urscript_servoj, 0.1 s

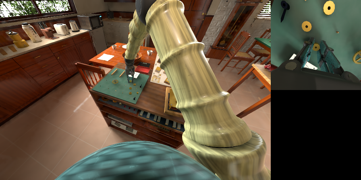R joints 129 -12 7 86 3 -42 16, 830 -41 32, 0 0 -100, 9 100 0, 20. Torso joints 606. Base. Camera 131 -9 606, 70 -8 -71, -11 -99 0
servoj([2.2516, -0.2084, 0.1157, 1.5000, 0.0603, -0.7366, 0.2790])
rq_move(209)
set_torso([0.606])
set_base([0.000, 0.000, 0.0000])

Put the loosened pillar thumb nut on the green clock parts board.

rq_move(172)
set_base([0.000, 0.000, 0.0003])
